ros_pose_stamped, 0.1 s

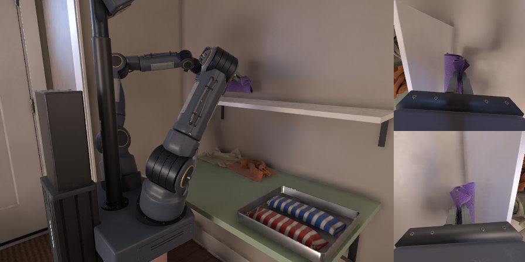R 635 28 470, 91 0 -41, -41 0 -91, 9. L 635 183 469, 91 0 -41, 41 0 91, 9. Base. Camera -319 -764 489, 64 74 -22, 76 -65 -1
right_pose: {position: {x: 0.6350, y: 0.0276, z: 0.4702}, orientation: {x: -0.593, y: 0.594, z: -0.385, w: 0.384}}
right_gripper: {position: 0.0091}
left_pose: {position: {x: 0.6346, y: 0.1832, z: 0.4691}, orientation: {x: 0.594, y: 0.595, z: 0.384, w: 0.383}}
left_gripper: {position: 0.0088}
base: {forward: 0.0000, left: 0.0000, turn_left: 0.000}

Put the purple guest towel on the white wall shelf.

right_pose: {position: {x: 0.6545, y: 0.0431, z: 0.4671}, orientation: {x: -0.591, y: 0.593, z: -0.387, w: 0.386}}
right_gripper: {position: 0.0045}
left_pose: {position: {x: 0.6545, y: 0.1996, z: 0.4670}, orientation: {x: 0.592, y: 0.593, z: 0.387, w: 0.385}}
left_gripper: {position: 0.0042}
base: {forward: -0.0001, left: -0.0002, turn_left: 0.000}
